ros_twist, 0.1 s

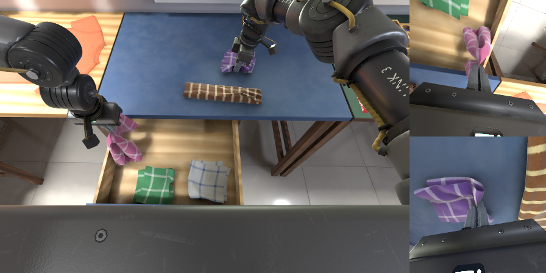R 710 -124 800, 8 18 -98, -98 17 -5, 3. L 419 278 845, 19 7 -98, 0 100 7, 2. Base. Head 0 62. Camera 115 0 1357, 47 0 -88, 0 -100 0

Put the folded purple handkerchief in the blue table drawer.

right_twist: {linear: {x: 0.003, y: -0.009, z: 0.079}, angular: {x: 0.00, y: 0.00, z: 0.00}}
right_gripper: {position: 0.006}
left_twist: {linear: {x: 0.000, y: 0.000, z: 0.000}, angular: {x: 0.00, y: 0.00, z: 0.00}}
left_gripper: {position: 0.003}
cmd_vel: {linear: {x: 0.000, y: 0.000}, angular: {z: 0.00}}
head: {pan: 0.00, tilt: 0.00}
